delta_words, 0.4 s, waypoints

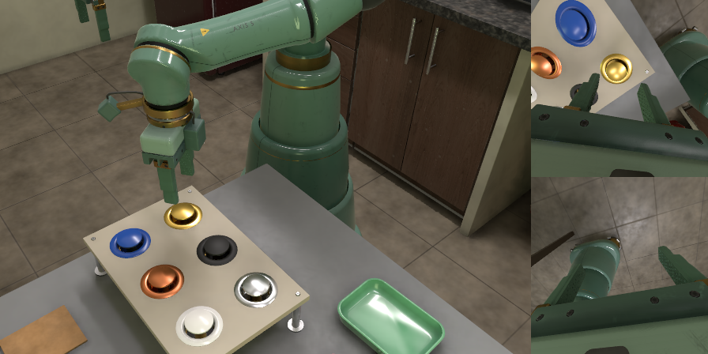R -384 519 1144, 0 100 0, -59 0 81, 110. L -129 538 628, 1 100 0, 24 0 97, 58. Base. Camera 1481, 0 64 77, 100 -1 0

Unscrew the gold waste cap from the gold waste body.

R right 0 L right 1 down 1 near 4 tipaway 0 B500500500
